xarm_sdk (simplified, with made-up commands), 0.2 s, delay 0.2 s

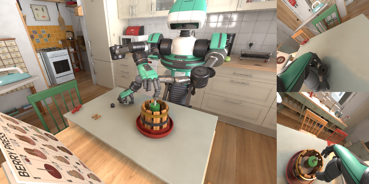R 510 -58 311, 0 -1 -100, 56 83 -1, 55, tips 15 12 125, 24 82 126, 6 81 126, -10 40 66, -21 40 59. L 383 -287 110, 0 0 -100, -36 93 -1, 21, tips 17 -22 106, 17 -71 108, 6 -45 65, -10 -42 58, -22 -41 52. Base. Camera 1035 132 595, -80 -39 -45, -43 90 -3
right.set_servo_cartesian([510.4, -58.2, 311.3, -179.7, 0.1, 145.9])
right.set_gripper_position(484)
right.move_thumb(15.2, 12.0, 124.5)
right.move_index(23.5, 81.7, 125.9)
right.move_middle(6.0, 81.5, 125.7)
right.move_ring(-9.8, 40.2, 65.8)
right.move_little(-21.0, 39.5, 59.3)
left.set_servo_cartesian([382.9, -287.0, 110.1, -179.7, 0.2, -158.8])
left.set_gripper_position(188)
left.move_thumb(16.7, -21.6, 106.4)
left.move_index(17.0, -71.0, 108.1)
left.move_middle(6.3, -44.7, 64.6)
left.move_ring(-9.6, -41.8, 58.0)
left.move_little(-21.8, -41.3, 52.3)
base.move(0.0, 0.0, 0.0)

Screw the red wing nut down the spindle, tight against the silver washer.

right.set_servo_cartesian([523.4, -152.9, 297.3, -177.4, -1.3, 117.1])
right.set_gripper_position(485)
right.move_thumb(14.5, 11.6, 124.5)
right.move_index(23.5, 82.2, 125.9)
right.move_middle(6.0, 81.6, 125.7)
right.move_ring(-9.8, 40.2, 65.3)
right.move_little(-21.5, 39.6, 58.7)
left.set_servo_cartesian([388.5, -276.2, 142.2, -179.7, 0.0, -159.0])
left.set_gripper_position(56)
left.move_thumb(16.5, -23.5, 105.4)
left.move_index(17.1, -66.4, 106.2)
left.move_middle(6.3, -44.8, 64.6)
left.move_ring(-9.7, -41.9, 57.9)
left.move_little(-21.5, -41.3, 52.2)
